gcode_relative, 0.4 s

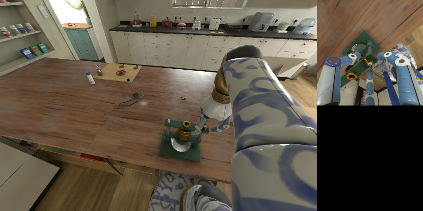R 287 30 198, -1 -1 -100, -96 -28 1, 50, tips 0 -33 146, 25 14 147, -32 17 147. Base. Head 11 46. Camera 19 167 557, 69 13 -72, 19 -98 0

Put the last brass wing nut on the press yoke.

G91 G1 X0.0 Y0.0 Z0.0 A0.0 B0.0 C0.0 S38.5
M100 (thumb) 0.0 1.9 0.0
M100 (middle) 12.8 -3.9 -0.2
